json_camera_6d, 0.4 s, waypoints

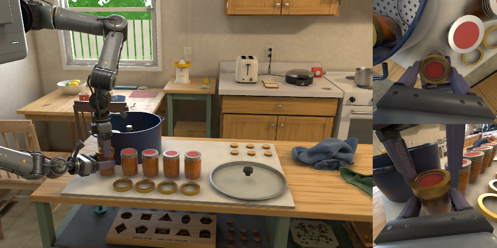R -322 149 1336, 70 -4 71, 70 24 -67, 68. L -323 103 1318, 0 94 34, 42 31 -85, 73. Base. Camera 665, 0 -94 -34
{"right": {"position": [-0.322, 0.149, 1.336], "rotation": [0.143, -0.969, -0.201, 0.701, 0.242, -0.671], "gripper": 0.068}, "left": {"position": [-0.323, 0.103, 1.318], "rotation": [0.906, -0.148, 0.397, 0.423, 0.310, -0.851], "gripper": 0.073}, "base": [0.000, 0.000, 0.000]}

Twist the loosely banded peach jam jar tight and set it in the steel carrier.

{"right": {"position": [-0.324, 0.149, 1.335], "rotation": [0.125, -0.975, -0.184, 0.783, 0.211, -0.585], "gripper": 0.058}, "left": {"position": [-0.324, 0.106, 1.317], "rotation": [0.895, 0.153, -0.420, -0.447, 0.309, -0.840], "gripper": 0.063}, "base": [0.000, 0.000, 0.000]}
